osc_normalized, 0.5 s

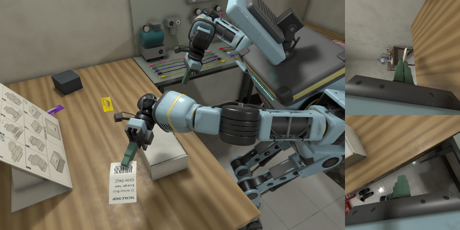R 422 -245 964, 33 1 -94, 0 -100 -1, 0. L 706 234 1009, 46 85 -28, -14 -24 -96, 0. Base. Camera 652 693 1550, -14 -76 -63, -98 18 -1

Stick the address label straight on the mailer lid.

[0.000, 0.000, 0.000, 0.000, 0.000, 0.000, 1.00, 0.000, 0.000, 0.000, 0.000, 0.000, 0.000, 1.00, -0.240, 0.166, 0.190]
